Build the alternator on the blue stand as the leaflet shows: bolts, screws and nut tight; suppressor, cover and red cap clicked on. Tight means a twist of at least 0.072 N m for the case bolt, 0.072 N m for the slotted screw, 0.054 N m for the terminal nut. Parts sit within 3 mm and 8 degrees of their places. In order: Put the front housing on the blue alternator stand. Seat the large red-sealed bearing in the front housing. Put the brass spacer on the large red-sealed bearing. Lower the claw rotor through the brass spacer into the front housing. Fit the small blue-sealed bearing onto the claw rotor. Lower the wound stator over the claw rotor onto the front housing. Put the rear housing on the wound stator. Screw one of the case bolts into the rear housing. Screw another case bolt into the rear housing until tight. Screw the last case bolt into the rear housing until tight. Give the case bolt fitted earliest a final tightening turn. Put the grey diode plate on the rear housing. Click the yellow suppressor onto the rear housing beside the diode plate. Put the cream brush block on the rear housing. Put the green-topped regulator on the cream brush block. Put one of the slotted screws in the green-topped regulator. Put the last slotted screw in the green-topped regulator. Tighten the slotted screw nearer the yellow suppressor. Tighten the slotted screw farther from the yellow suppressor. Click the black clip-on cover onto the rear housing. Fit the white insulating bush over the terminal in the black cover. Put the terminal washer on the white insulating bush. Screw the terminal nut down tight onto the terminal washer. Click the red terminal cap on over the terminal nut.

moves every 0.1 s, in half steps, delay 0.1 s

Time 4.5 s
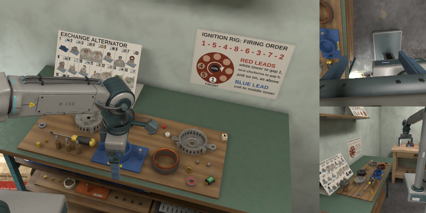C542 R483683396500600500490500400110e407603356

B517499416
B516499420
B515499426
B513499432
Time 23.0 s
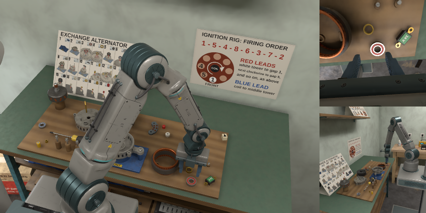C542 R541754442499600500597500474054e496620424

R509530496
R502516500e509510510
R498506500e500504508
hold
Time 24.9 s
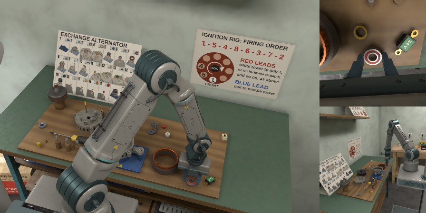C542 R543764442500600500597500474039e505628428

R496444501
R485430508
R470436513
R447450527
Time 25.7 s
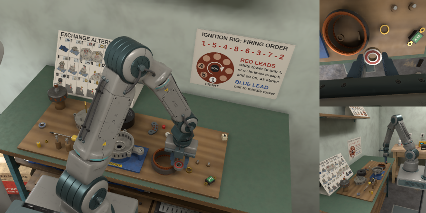C542 R527747448500600500596500474039e485615424

R402480547
R404480544
R408478543
R418482536
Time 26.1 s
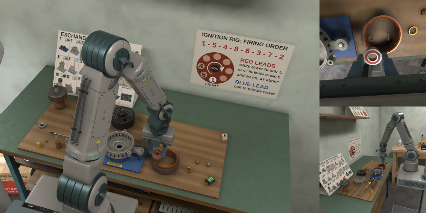C542 R506743457500600500597500474039e472611422

R430486534
R437492530
R437496530
R435498530
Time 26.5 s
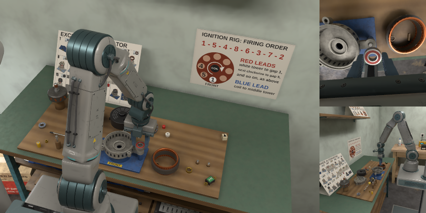C542 R491740464500600500597500474039e464609421

R434500533
R439504529
R447510525
R461520518
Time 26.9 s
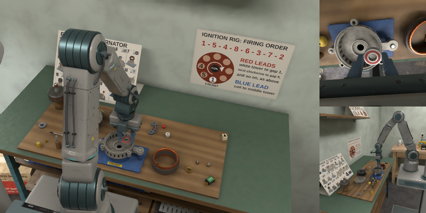C542 R477740470500600499597500474039e459610423

R472528513
R485528506502498500500
R495522503
hold
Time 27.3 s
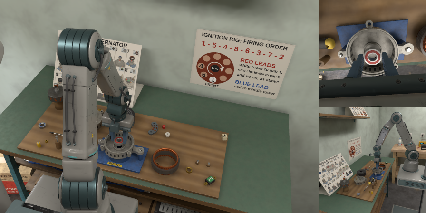C542 R471745473500600500597500474039e457612428

R502502500
hold
hold
R500500500
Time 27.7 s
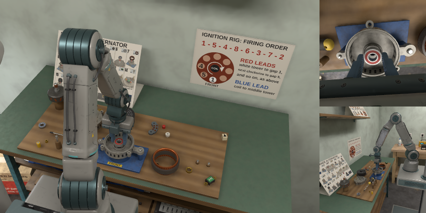C542 R471746473500600500597500475039e457613429

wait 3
R500502500
R500506498
R500508498
R500510498
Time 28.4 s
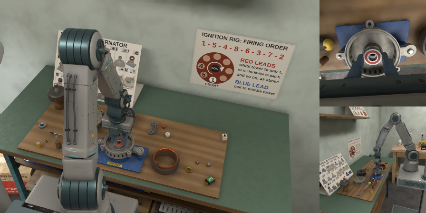C542 R471747473500600500597500475039e457613429

R500510500
R500508500
R500504502
R501502504
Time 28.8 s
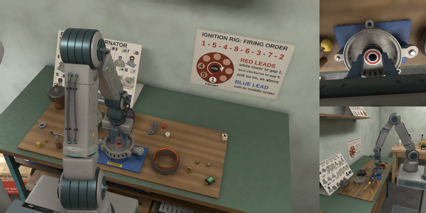C542 R471749473500600500597500475039e457614431

R500502502
R502504500
R500508500
R500508500
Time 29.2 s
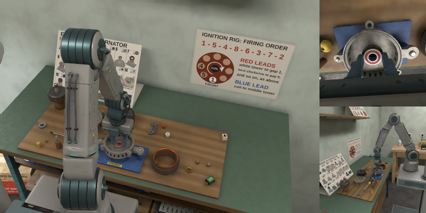C542 R471750473500600500597500475039e457614432

hold
hold
R500502500500500500510
R500502500500500500509
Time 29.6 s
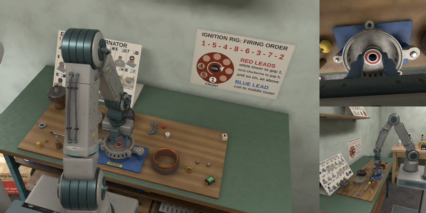C542 R471750473500600500597500475040e458615433

hold
hold
R501496498
R502488500
R508476498
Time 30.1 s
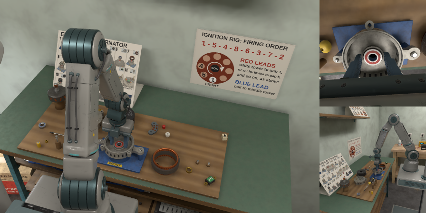C542 R471750473500600500597500475048e458615433

R521460495500496500500
R546460487500488500500
R577474479500480500500e529490474
R601490473498476500492e543498490
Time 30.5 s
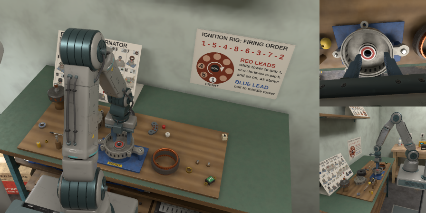C542 R476744472500600500598500478048e459612426

R608498471498474500500e550504496
R610504469500472500500e555508499
R610510469500472500500
R610516471500472500500
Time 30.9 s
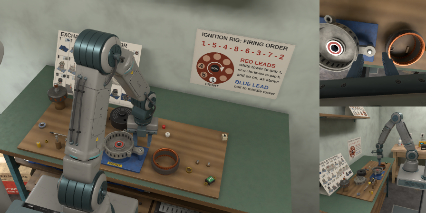C542 R497743466500600500600500497040e469612425

R608520471500472500500
R608522470500472498500
R608522470500474498500
R602526473500474500500
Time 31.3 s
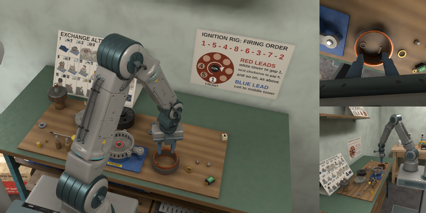C542 R520746461499600500599501516040e483616426

R593532475500476500500
R569538481502482500500
R542546488501490498500
R519544495500496498500
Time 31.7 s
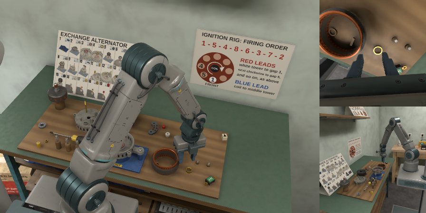C542 R539753456499600500595501532040e498623427

R506532499
R500518500
hold
hold
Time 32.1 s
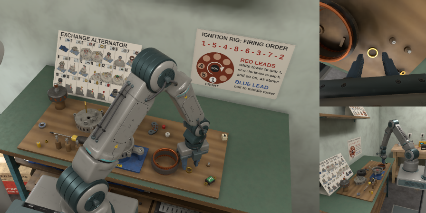C542 R541760456500600500594500534040e503627429

hold
R500516500
R502530500
R502532501
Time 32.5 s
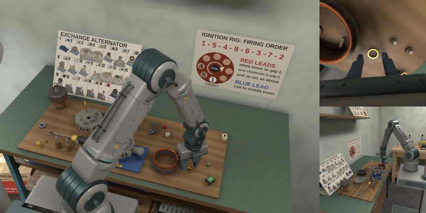C542 R541762456500600500594500534040e503628430

R500520502
R498510500
hold
hold
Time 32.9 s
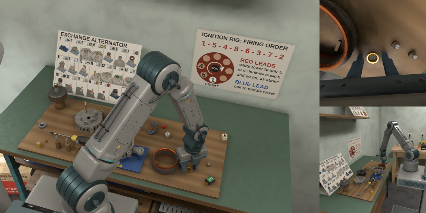C542 R541766456500600500594500534040e506631432

R500498500500500500474
hold
R500500500
hold
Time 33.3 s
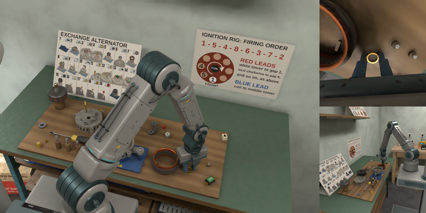C542 R541766456500600500594500534025e506631432

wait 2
R500470500
R498442500
R484424504502502500500
R465428509500506500500
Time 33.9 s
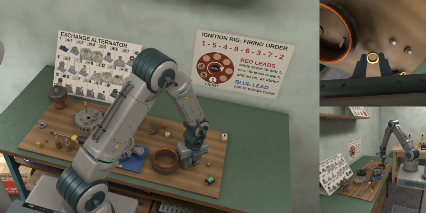C542 R541758456500600500594500534025e503627429

R436446518500512500500
R411464524498516500500
R396476530500518500500
R394478530500518502500
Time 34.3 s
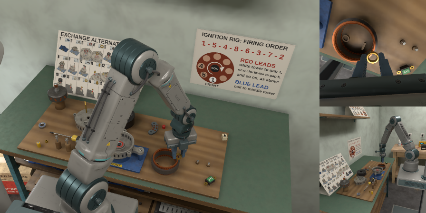C542 R527748459501600500597499525025e490619426

R394480528500518502500
R394480528500518502500
R399480527500518500500
R411482524500516500500
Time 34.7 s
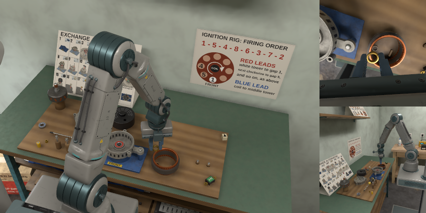C542 R504744465500600501599500513025e476613425

R427486520500514500500
R436492518499512502500
R434496518500512502500
R425500522500512500500
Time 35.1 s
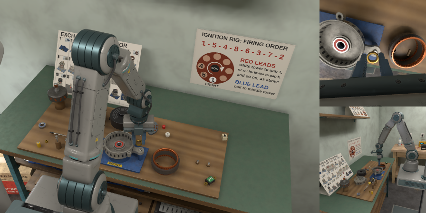C542 R489741468500600500600500502025e467611424

R423502521500512500500
R431506519500512502500e464502511
R448514513500510502500e472506519
R465522509500506500500e483510525
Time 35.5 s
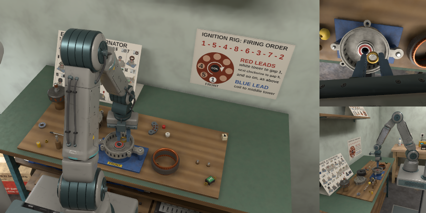C542 R474742472500600500600500494025e460611425

R483524506500504500500
R494520501
R500510500
hold
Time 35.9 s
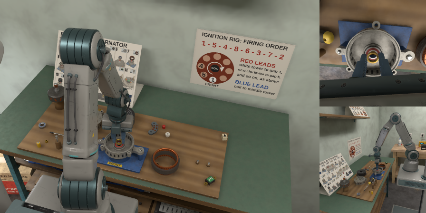C542 R471747473500600500600500491025e457613429

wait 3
R500502500
R500504500
R500508500
R502510500
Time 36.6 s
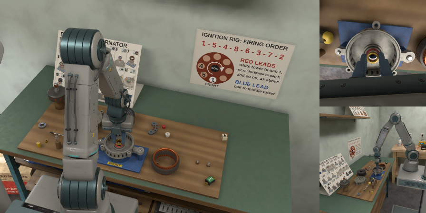C542 R471747473500600500600500491025e458613430

R502512500
R500510500
R498506500
R500500500
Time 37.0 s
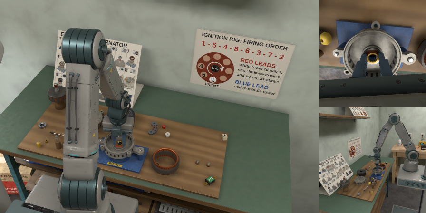C542 R471749473500600500600500491025e458614432

hold
hold
hold
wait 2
R498500500500500500510
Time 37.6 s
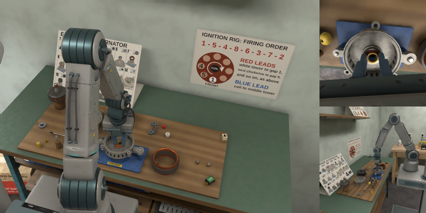C542 R471749473500600500600500491025e458614432

R498500500500500500509
hold
hold
R502498500
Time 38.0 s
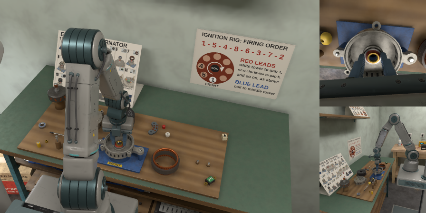C542 R471749473500600500600500491034e458614432

R500490500
R499478502
R488466511
R475462523
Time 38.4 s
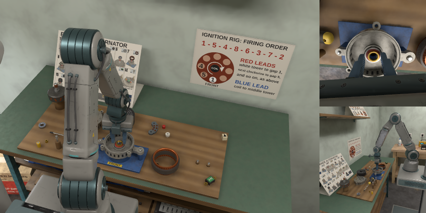C542 R471746474500600500600500491034e458613430

R452468547500502500500
R435478563
R425482574500502500500
R423482574500502500500
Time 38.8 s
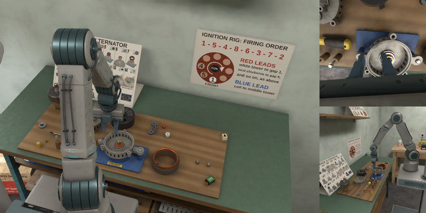C542 R460740483500600500600500490034e453612428

R423480574500502500500
R423482574500502500500
R423482574500502500500
R423482574500504502500
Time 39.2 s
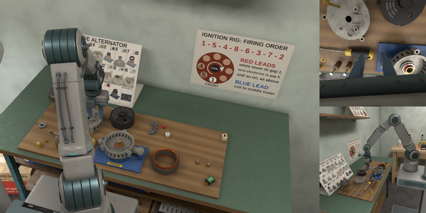C542 R444736498500600500599500489034e445616434

R423482574
R423482574502502500500
R423482574502502500500
R422480575
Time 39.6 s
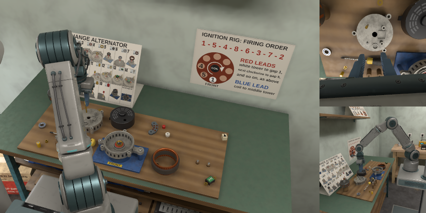C542 R427732513500600500599500487034e438622441

R423482574500502502500
R423482574500502500500
R423482572500504500500
R426482569
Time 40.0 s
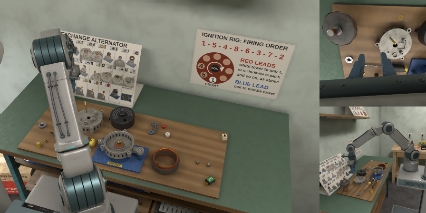C542 R411728528500600500599500485034e430632450

R435484563
R443488555502502501500
R455498544
R468506530
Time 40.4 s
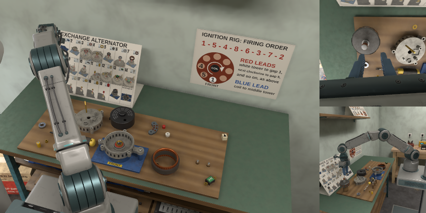C542 R398725540500600500599500483034e424644458

R484512518500500500500
R496512507
R500510502
hold
